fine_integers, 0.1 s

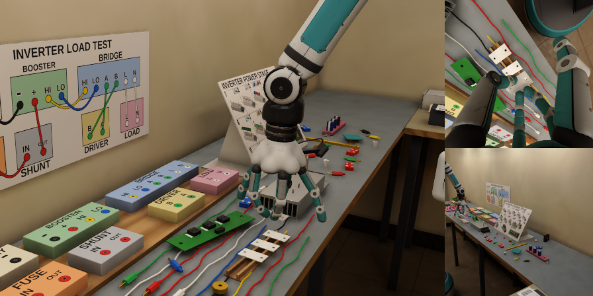R 460 220 104, 0 1 -100, -26 96 1, 19, tips 0 -18 146, 89 -29 145, 9 15 146, -9 15 145, -89 -29 145. Base. Camera -124 954 523, 68 -67 -30, -69 -72 5
46029,21956,10400,-4169,31096,115,1950,0,-1800,14589,8938,-2881,14509,852,1510,14609,-914,1540,14519,-8936,-2880,14511,0,0,0

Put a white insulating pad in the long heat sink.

49220,18065,12311,-4453,31152,65,454,0,-1175,14257,8926,-2866,14520,626,944,14308,-771,1077,14269,-8926,-2865,14521,-1,3,0
